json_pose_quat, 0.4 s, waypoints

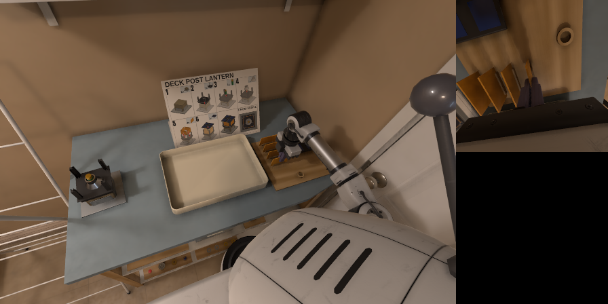R 601 -343 53, 0 -1 -100, -100 1 0, 2. Base. Camera 206 117 789, 54 -27 -80, -34 -93 9
{"arm": {"position": [0.601, -0.343, 0.053], "rotation": [0.004, 0.703, -0.712, 0.001], "gripper": 0.002}, "base": [0.000, 0.000, 0.000]}

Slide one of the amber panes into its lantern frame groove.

{"arm": {"position": [0.606, -0.314, 0.116], "rotation": [0.004, 0.706, -0.708, 0.002], "gripper": 0.000}}
